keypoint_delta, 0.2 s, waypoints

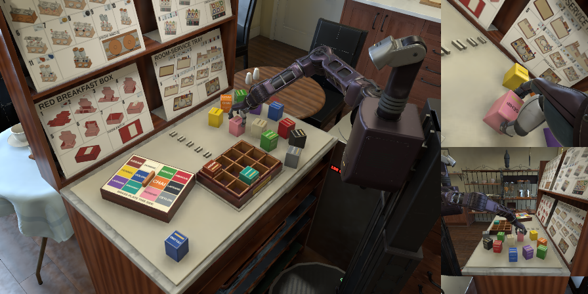R 102 923 1283, 1 100 0, -72 1 69, 47, tips 13 10 104, 20 70 105, 6 70 105, -8 34 53, -18 33 47. Base. Camera 994, 2 64 77, 100 -3 0

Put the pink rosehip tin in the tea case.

R499499499491501512511501491t501521496i499488499m499487498r500500498l500500498 B500500500
